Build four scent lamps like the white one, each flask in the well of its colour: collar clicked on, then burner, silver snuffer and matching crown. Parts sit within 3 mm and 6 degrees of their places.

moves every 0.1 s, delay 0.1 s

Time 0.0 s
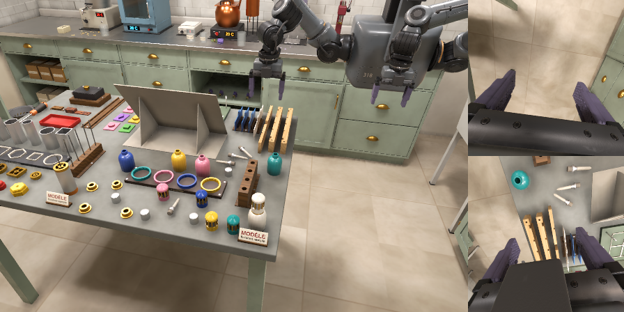C536 R530622507500600500403500525094e545543581 L642629505500600500597500475094e716536503

hold
R500499500 L500499500
R500495500e500495500 L500495500e500495500
R500489500e500489500 L500489500e500489500
R500484500e499484500 L500484500e500484499
R500481500e500481500 L500481500e500481500
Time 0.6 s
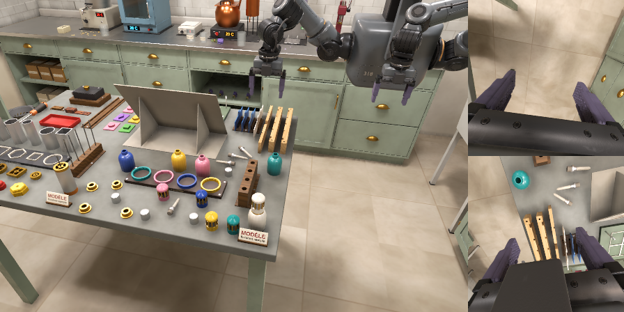C536 R530620507500600500403500525094e545540581 L642626505500600500597500475094e716533504

R500477500e502479500 L500477500e501479502
R500476500e502479500 L500476500e501479502
R500479500e501480500 L500479500e500480501
R500481500e500480500 L500481500e500481500
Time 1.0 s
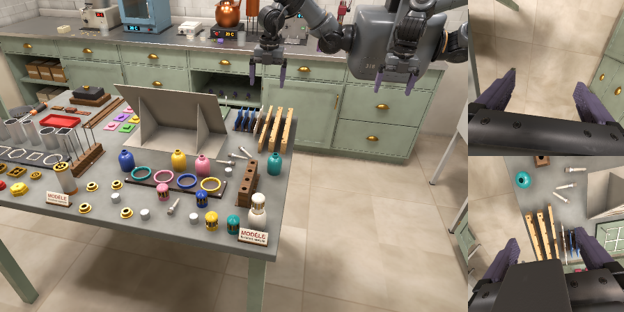C536 R530610507500600500403500525094e545531581 L642616505500600500597500475094e717524504

R500480500e500480500 L500480500e500480500
R500480500e500480500 L500479500e500480500
R500481500e500481500 L500481500e500480500
R500481500e500481500 L500481500e500481500
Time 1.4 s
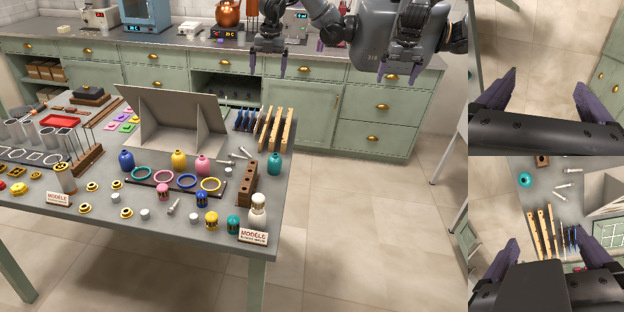C536 R530600507500600500403500525094e545522581 L642607505500600500597500475094e717515504

R500481500e500481500 L500481500e500481500
R500482500e500481500 L500482500e499481499
R500481500e500480500 L500481500e499480500
R500480500e500480500 L500480500e500480500
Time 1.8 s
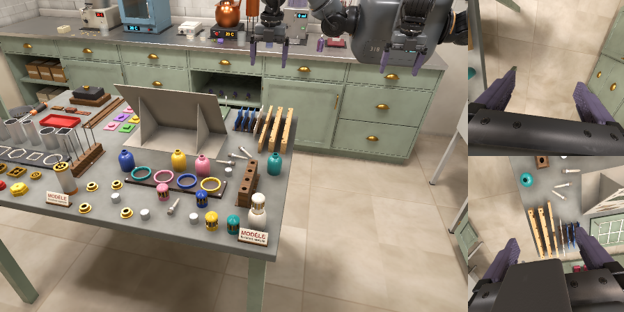C536 R530592507500600500403500525094e545513581 L642599505500600500597500475094e717507504

R500481500e499481500 L500481500e500481499
R500481500e499481500 L500481500e500481499
R500480500e500480500 L500480500e500480500
R500479500e501480500 L500479500e500479501
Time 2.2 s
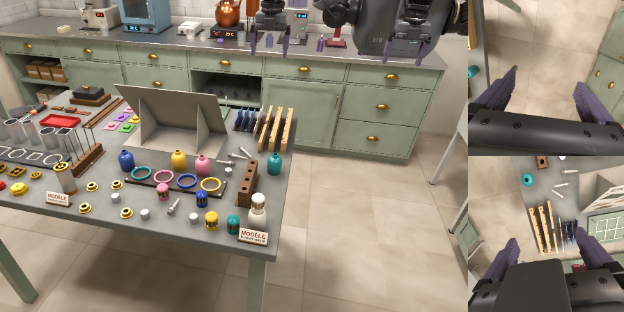C536 R530583507500600500403500525094e545504581 L642590505500600500597500475094e717498504

R500480500e500480500 L500480500e500480500
R500481500e500480500 L500481500e499480499
R500481500e500480500 L500481500e499480500
R500482500e499481500 L500482500e499481499
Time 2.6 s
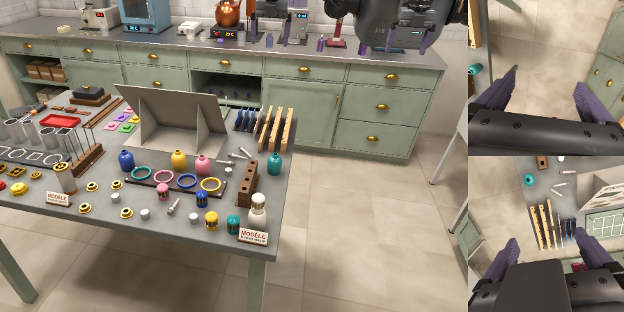C536 R530574507500600500403500525094e545495581 L642581505500600500597500475094e717489504

R500486500e497483500 L500486500e498482498
R500491500e498488500 L500491500e498488498
hold
hold
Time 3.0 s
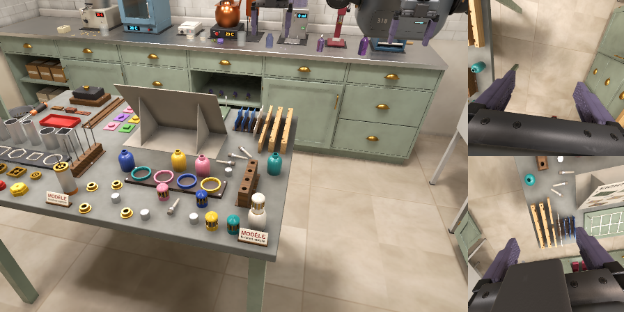C536 R530568507500600500403500525094e545488581 L642574505500600500597500475094e716481503

R500499500
hold
hold
hold
